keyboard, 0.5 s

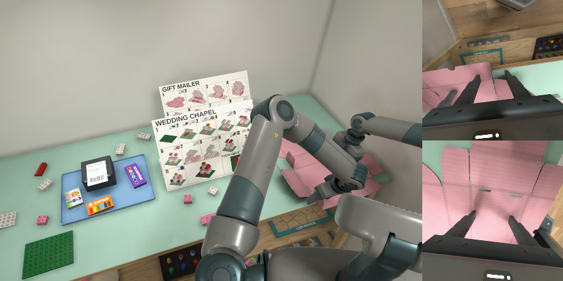R 514 970 811, -18 98 -6, 32 0 -95, 96. L 406 955 653, -11 94 33, -95 0 -31, 72. Base. Camera 987, -1 70 72, 100 1 0

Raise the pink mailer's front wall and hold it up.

R> d2 r15 w1 L> a1 x40
